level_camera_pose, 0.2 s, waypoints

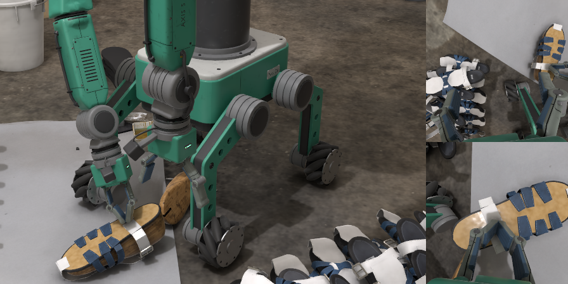R -183 875 1283, 27 91 -31, -95 30 5, 0. L -68 689 1089, 0 100 0, -79 0 62, 116. Camera 978, 0 47 88, 100 -1 0
R454719571527591469405530505000 L483672522500600500421500562116

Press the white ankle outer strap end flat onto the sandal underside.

R454718571525591468404528505000
